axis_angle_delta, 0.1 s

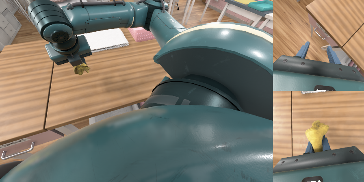R 455 -206 981, 45 -22 -87, -43 -90 1, 21. L 419 234 940, 57 -1 -82, 0 -100 2, 60. Base. Head -54 54. Camera 72 -59 1265, 34 -47 -81, -81 -58 0

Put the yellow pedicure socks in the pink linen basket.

right position: 0.0 0.0 0.0; rotation: -0.11 0.01 0.99 0.3; gripper: 1.3
left position: 0.0 0.0 0.0
base: -0.3 -0.8 0.6
head: 0.1 0.0
